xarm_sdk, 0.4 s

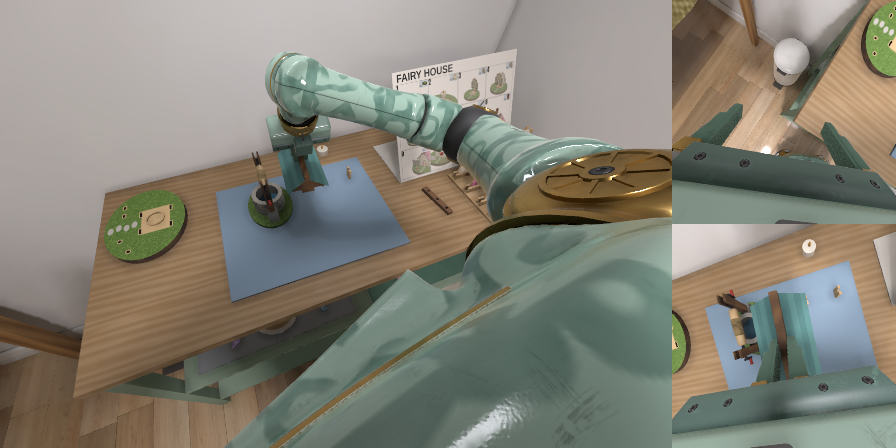R 511 -314 207, 35 -18 -92, -44 -90 0, 11. L 469 337 170, 45 0 -89, 0 -100 0, 110. Base. Camera 110 -50 592, 43 -40 -81, -68 -73 0
right.set_servo_cartesian([511.4, -314.4, 207.1, 179.8, -23.3, -26.3])
right.set_gripper_position(86)
left.set_servo_cartesian([468.7, 337.0, 170.1, 179.8, -26.6, -0.2])
left.set_gripper_position(850)
base.move(0.0, 0.0, 0.0)

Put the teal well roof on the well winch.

right.set_servo_cartesian([585.0, -259.6, 232.0, 179.8, -23.5, -23.4])
right.set_gripper_position(0)
left.set_servo_cartesian([468.8, 337.2, 169.9, 179.7, -26.6, -0.2])
base.move(0.1, 0.0, 0.0)
